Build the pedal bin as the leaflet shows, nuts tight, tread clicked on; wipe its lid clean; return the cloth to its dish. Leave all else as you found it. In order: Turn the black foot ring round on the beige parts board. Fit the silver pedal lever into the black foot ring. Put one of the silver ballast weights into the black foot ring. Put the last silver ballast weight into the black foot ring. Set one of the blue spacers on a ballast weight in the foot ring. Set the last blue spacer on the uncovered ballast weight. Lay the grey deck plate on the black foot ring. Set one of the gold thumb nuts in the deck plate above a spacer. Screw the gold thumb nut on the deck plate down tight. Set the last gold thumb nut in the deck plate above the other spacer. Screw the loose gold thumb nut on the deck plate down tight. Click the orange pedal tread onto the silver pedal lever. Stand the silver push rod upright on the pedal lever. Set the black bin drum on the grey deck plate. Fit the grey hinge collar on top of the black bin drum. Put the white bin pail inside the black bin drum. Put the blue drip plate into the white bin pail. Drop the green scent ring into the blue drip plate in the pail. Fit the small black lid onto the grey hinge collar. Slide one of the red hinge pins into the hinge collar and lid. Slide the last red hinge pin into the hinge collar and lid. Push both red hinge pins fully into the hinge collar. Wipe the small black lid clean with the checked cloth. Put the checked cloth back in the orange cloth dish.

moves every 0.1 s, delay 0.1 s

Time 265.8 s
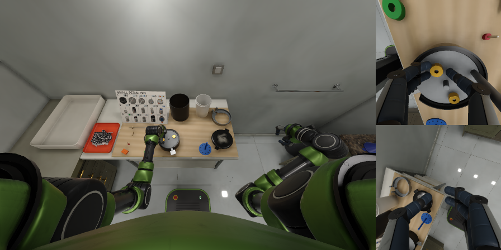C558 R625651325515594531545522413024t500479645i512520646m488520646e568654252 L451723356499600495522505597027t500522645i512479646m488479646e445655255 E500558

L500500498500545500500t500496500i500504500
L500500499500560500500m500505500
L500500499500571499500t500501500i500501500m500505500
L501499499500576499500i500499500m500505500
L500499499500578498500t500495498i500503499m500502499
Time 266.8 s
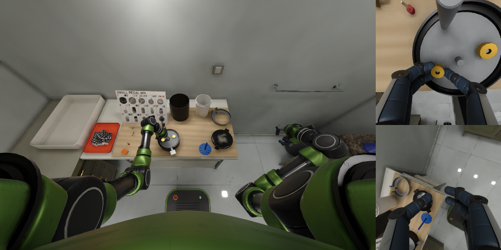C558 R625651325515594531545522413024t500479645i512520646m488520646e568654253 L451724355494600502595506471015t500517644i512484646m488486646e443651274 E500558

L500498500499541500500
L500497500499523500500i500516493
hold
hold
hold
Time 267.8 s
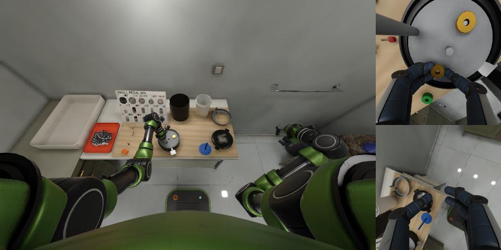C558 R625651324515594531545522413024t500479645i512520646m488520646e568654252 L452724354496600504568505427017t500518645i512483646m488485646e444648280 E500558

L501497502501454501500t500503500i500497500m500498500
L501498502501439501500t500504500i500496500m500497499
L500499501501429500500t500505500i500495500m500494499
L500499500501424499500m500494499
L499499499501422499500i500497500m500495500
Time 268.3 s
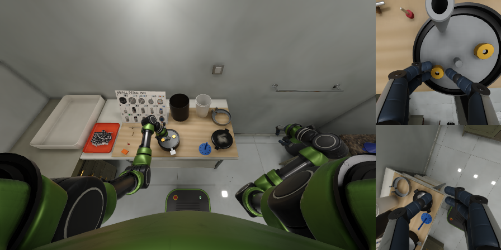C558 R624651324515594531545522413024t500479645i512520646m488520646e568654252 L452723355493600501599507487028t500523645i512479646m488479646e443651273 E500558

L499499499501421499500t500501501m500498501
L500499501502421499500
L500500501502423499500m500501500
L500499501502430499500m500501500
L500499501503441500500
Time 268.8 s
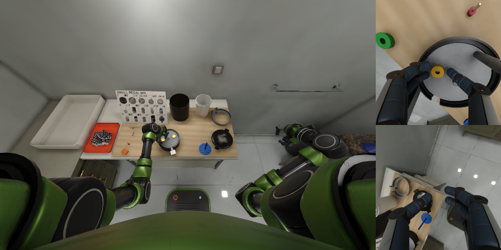C558 R625651325515594531545522413024t500479645i512520646m488520646e568654253 L451723355496600494560507580032t500525646i512477646m488476647e444654260 E500558

L500499501503460500500
L500499501502477500500
hold
hold
L500500499
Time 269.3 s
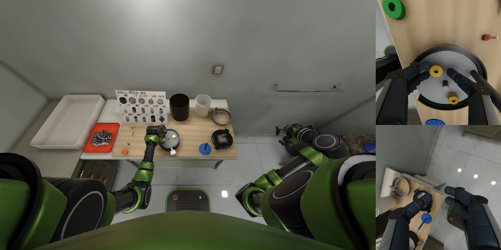C558 R625651325515594531545522413024t500479645i512520646m488520646e568654253 L451723356498600495520505598032t500525646i512477646m488476647e445655256 E500558

hold
hold
L499500498500503499500t500495500i500503500m500504500
L499501498500508499500i500504500m500505500
L499501498500517499500t500494500m500505500
L499501498499528499500t500494500i500504500m500505500
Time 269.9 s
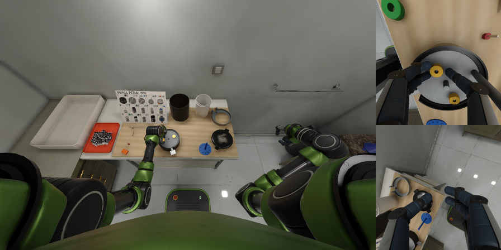C558 R625651325515594531545522413024t500479645i512520646m488520646e568654253 L451723356499600495523505597025t500521646i512479646m488479647e445655255 E500558

L499500498499545500500t500494500i500504500m500505500
L500500498500560500500t500499500i500504501m500499500
L500500498500571499500t500495498i500502499m500503499
L501500498501577499500t500485494i500507497m500509497
L500500498500579498500t500477489i500514494m500516494
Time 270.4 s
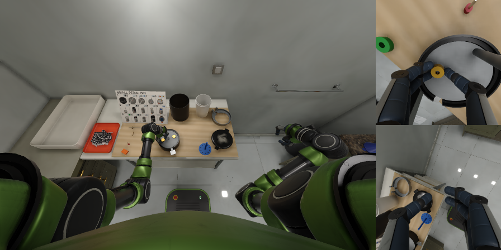C558 R624651325515594531545522413024t500479645i512520646m488520646e568654252 L451724355495600496579507561020t500519646i512482647m488482646e444654260 E500558

L500499498500579498500t500475488i500516494m500517493
L499499498500579498500i500516494
L499498498500578499500
L498498498499571499500
L498498498499561499500
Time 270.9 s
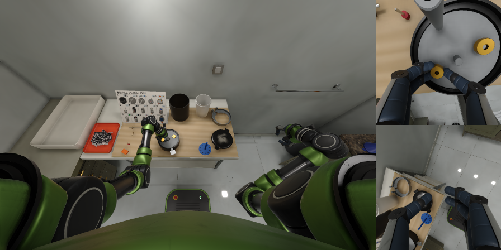C558 R624651325515594531545522413024t500479645i512520646m488520646e568654252 L451724355495600503592506461016t500517645i512483646m488484646e443651274 E500558

L498498499499541499500
L499498499499523500500
hold
hold
hold
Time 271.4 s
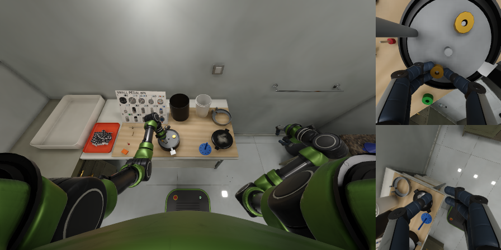C558 R625651324515594531545522413024t500479645i512520646m488520646e568654252 L452724354497600504565505424016t500516645i512483646m488484646e444648281 E500558

hold
L499497501500497500500t500483493i500512496m500513496
L498496501500493500500t500494498i500504499m500504499
L498496502500483500500t500501500i500499500m500499500
L499497502500472500500t500502500i500498500m500498500
L499497501501454500500t500502500i500496500m500496500
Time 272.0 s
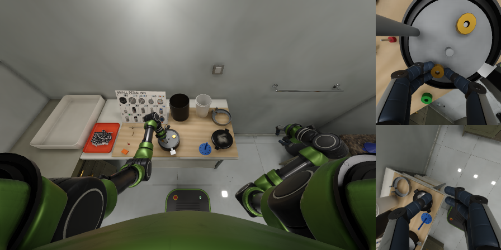C558 R625651324515594531545522413024t500479645i512520646m488520646e568654252 L451723355496600503570505429019t500519646i512483646m488483646e444648281 E500558

L500498501501439500500t500502499i500495500m500495500
L500499500500429500500t500503499m500495500
L500500500500424500500t500504499i500497500
L500499499500422499500t500503500
L500499499501422499500m500499500
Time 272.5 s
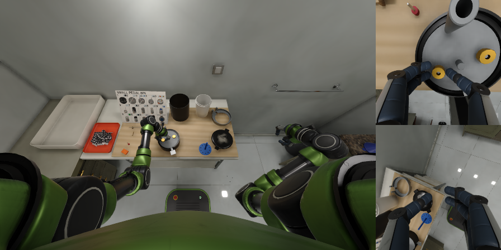C558 R625651325515594531545522413024t500479645i512520646m488520646e568654252 L451723356493600500600507497029t500524645i512478646m488478646e443652271 E500558

L500499499501422499500t500501501m500499500
L500499500501423500500i500499500
L500499501502430500500
L501500502503440500500
L501500501503459499500
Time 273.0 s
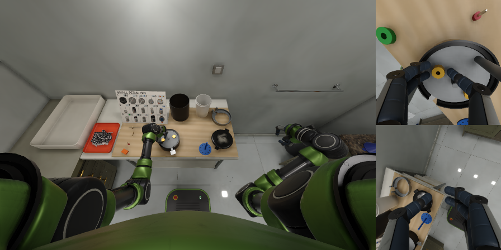C558 R625651325515594531545522413024t500479645i512520646m488520646e568654253 L451723356496600493553508585032t500525646i512477646m488476646e445655258 E500558

hold
hold
hold
L499499499500499500500
hold
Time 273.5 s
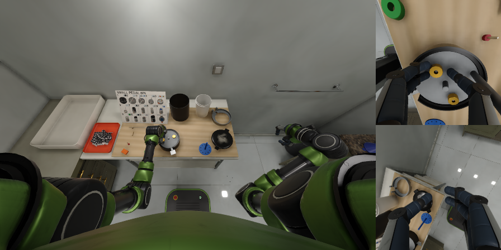C558 R625651325515594531545522413024t500479645i512520646m488520646e568654252 L451723356499600495520505598032t500525646i512476646m488476646e445655256 E500558

hold
L500500498500503500500t500496500i500503500m500504500
L500501498500507500500t500495500i500504500m500505500
L500501498499517500500t500495500
L500501498499528500500t500495500i500504500m500505500
L500500498499545500500t500495500i500504500m500499500
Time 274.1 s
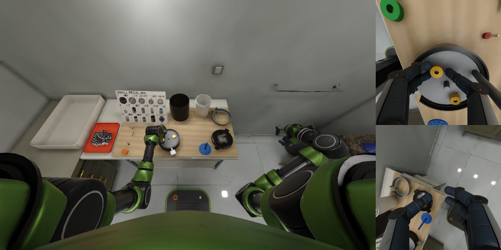C558 R625651325515594531545522413024t500479645i512520646m488520646e568654253 L451723356499600495526505596024t500521646i512479646m488480646e445655256 E500558

L500500498500560500500t500495500i500504500m500499500
L500500499500571499500t500499500i500504501
L501500498500577499500i500504500
L500500498500579498500t500494498i500502499m500503499
L500499497500579498500t500485494i500508496m500510497
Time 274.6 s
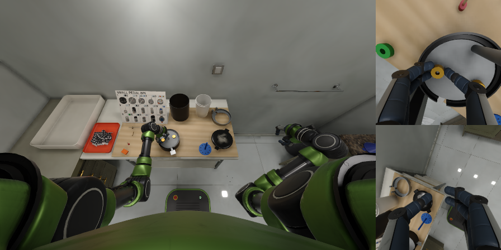C558 R625651325515594531545522413024t500479645i512520646m488520646e568654252 L451724355494600496585507552021t500519646i512483647m488480647e444654263 E500558

L500499498500579498500t500477489i500514493m500516494
L499499498499577498500t500475488i500516493m500516494
L499499498499570499500
L498498498499560499500i500515494m500516494
L498498498499541499500
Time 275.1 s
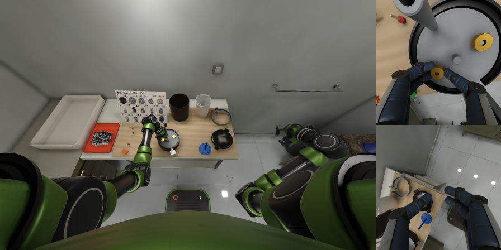C558 R624651324515594531545522413024t500479645i512520646m488520646e568654252 L451724355495600503588506452016t500517645i512485645m488483646e443650277 E500558

hold
hold
Lt500480491i500514495m500514495
L498498499500501501500t500477490i500515494m500516494
hold
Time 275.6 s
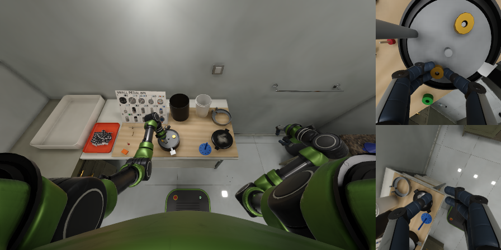C558 R625651324515594531545522413024t500479645i512520646m488520646e568654252 L452724354497600504565505425016t500517645i512485646m488482646e444648281 E500558

hold
L497497500500497501500t500483493i500512496m500513496
L497496500501492501500t500494498i500504499m500504499
L497496500501482501500t500501500i500499500m500499500
L497497500501471501500t500502500i500498500m500498500
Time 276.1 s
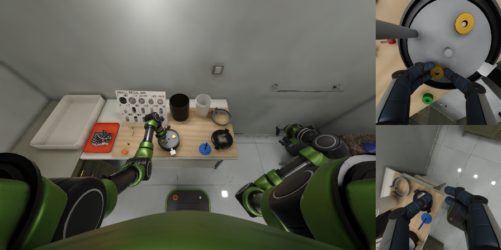C558 R624651324515594531545522413024t500479645i512520646m488520646e568654252 L451724354496600503567505426017t500517645i512484646m488482646e444648281 E500558

L498497501501454500500t500502500i500496500m500497500
L499498501501439500500t500503499i500495500m500496500
L500499501501429500500t500504499i500495500
L500499501501424500500t500504499i500496500
L500499500501422499500t500503499
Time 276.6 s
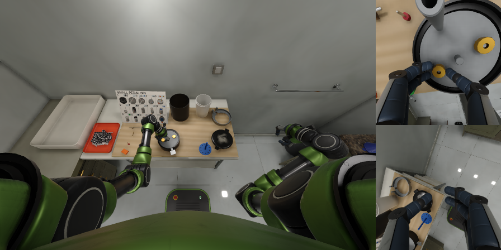C558 R625651325515594531545522413024t500479645i512520646m488520646e568655252 L451723355493600501597507477027t500523645i512479646m488478646e443651273 E500558

L500499500501421499500t500501500i500498500m500499500
L500499499502421499500
L500499500502423499500t500500501
L500499500503430499500
L500500501503441499500
